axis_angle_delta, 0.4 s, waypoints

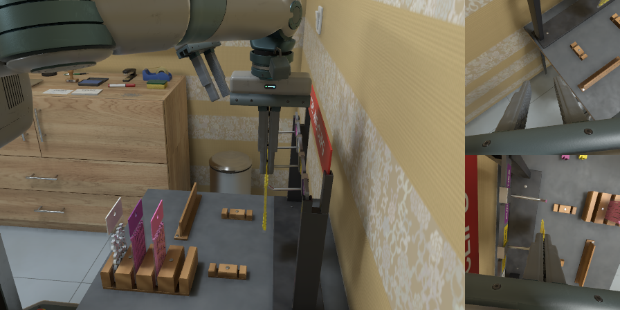R 679 -79 225, 1 0 -100, -100 -1 -1, 1. L 543 277 250, 44 -23 -87, -46 -89 0, 40. Base. Camera 683 -710 540, -10 90 -42, 99 11 1

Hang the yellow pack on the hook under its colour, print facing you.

right position: 1.4 0.0 -0.6; rotation: -0.13 -0.69 0.71 0.3; gripper: 0.0
left position: 0.0 0.0 0.0
base: 0.0 0.0 0.0
